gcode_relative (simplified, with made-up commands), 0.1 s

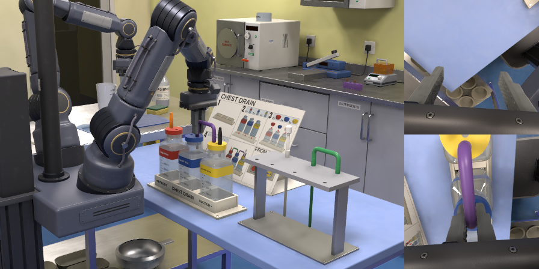R 389 -144 1081, 0 2 -100, -100 0 0, 11. L 382 255 1141, 0 -1 -100, -72 -69 1, 74. Base. Camera -694 -1498 1534, 61 75 -26, 78 -63 1

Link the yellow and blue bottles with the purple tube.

T1 G91 G1 X0.4 Y-0.4 Z0.0 A0.1 B0.1 C0.0 S32.2
